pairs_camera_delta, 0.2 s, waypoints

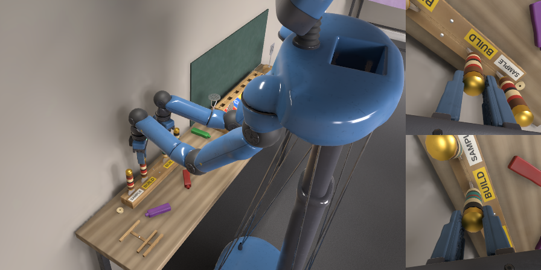R -178 19 1717, -2 77 64, 72 46 -52, 27. L -265 101 1611, -4 77 64, -7 64 -77, 28. Base. Camera 1296, 3 -77 -64

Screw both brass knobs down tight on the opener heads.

R: position x=+1 y=+0 z=+0 rotation rx=-0.6 ry=+15.0 rz=+12.5 grip=-27 | L: position x=+0 y=+0 z=+0 rotation rx=-0.6 ry=+15.0 rz=+12.5 grip=-28 | base forward=+0 left=+0 turn_left=+0.0
